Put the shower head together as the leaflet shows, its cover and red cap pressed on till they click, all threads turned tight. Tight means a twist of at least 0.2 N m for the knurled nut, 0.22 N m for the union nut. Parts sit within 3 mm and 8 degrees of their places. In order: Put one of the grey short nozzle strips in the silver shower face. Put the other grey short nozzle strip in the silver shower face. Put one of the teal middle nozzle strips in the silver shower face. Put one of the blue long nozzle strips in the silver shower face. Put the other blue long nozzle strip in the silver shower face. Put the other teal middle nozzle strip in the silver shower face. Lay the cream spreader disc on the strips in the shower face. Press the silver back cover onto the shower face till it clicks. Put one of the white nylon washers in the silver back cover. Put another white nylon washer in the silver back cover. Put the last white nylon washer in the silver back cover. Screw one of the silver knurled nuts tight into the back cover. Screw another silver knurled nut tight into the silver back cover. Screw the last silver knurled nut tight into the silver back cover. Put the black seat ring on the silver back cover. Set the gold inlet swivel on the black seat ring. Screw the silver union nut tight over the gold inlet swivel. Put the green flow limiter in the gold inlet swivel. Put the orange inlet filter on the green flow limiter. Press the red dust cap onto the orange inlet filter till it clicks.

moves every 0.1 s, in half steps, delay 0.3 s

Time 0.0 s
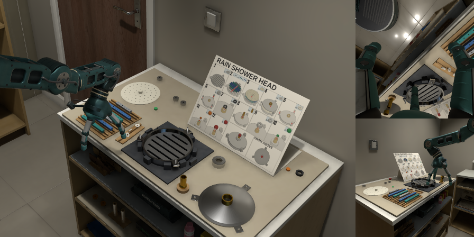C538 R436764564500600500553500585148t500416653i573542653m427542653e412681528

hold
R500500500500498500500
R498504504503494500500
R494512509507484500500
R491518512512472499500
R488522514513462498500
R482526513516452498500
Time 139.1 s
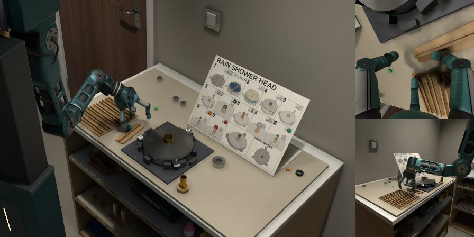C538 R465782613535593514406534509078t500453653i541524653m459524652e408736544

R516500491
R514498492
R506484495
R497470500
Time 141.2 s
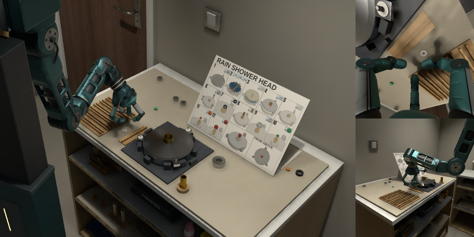C538 R455779605509600504415506552032t500473636i520512637m480512637e412734553

R494514499t500503500i499500500m501500500
Rt500506497i492495495m508495495
R500500500500500500500t500497503i506504505m494504505
Ri505503503
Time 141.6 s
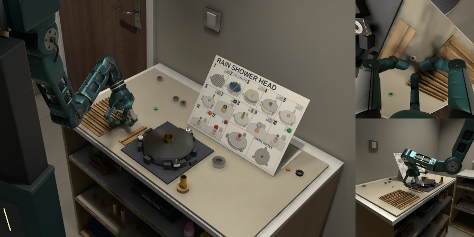C538 R451783604500600500423501564015t500481634i512507632m488507632e413733554

R502502499500498500500
R504506499500488500500
R508512497500478500500
R506526498500480500500
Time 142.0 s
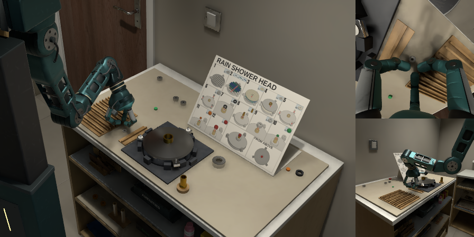C538 R451783604500600500423500564021t500480636i516509636m484509636e413733554

R503538498501488502500
R502536499
R500524500
R500512500
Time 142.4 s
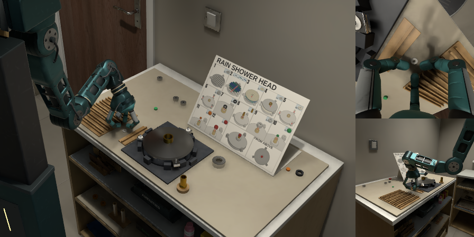C538 R452787603500600500415500553024t500479636i518510636m483510636e412734552

hold
hold
Rt500503501i498499500m502499500
Rt500505501i496498500m504498500
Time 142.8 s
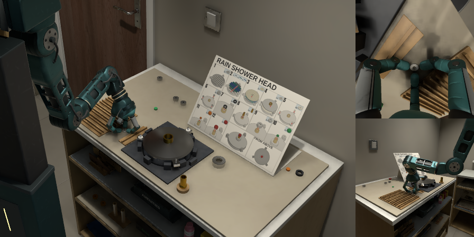C538 R453791603500600500415500552024t500480636i518510636m483510636e412734552

hold
Rt500504500i496498500m504497500
Rt500504500i496498500m504497500
Rt500504500i496498500m504497500
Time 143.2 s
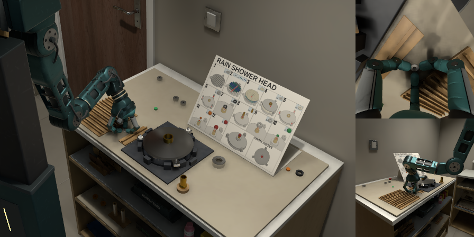C538 R453791603500600500415500552016t500485636i515509636m485508636e412734552

Rt500499500i499500500m501500500
Rt500501498i497498497m503498497
Rt500502497i495497496m505497496
hold
hold
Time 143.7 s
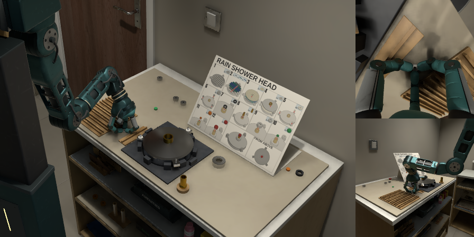C538 R452791603500600500415500553012t500486636i513507637m488507637e412734552

R500480500
R502456499
R508430494
R520418483499502498500
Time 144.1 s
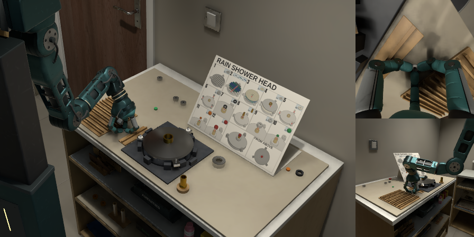C538 R452791603500600500415500553012t500486636i513507637m488507637e412734552

R542436459500504500500
R563462433498506501500
R574484422498506501500
R577494420500506500500
